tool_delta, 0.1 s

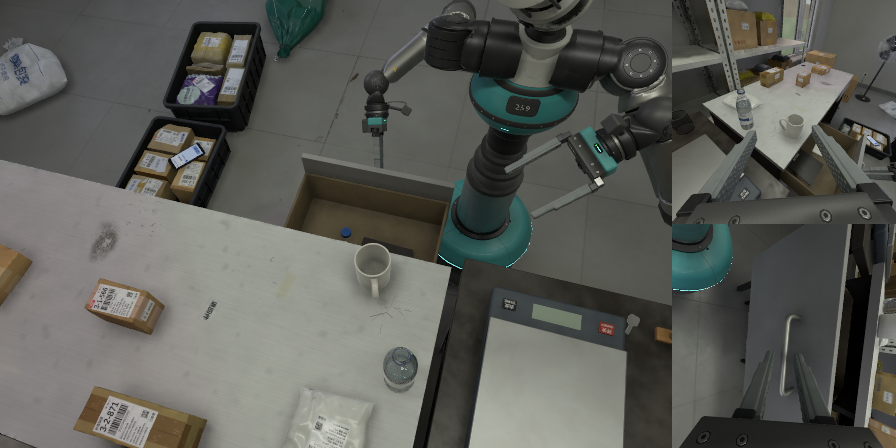R 17 1127 784, -1 67 -75, -21 -73 -65, 28. L 262 735 446, -86 42 -28, -37 -15 92, 80. Camera 1274, -8 88 47, 100 9 0

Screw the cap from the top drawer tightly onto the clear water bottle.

R494513474505496513516 L494483529504502500500
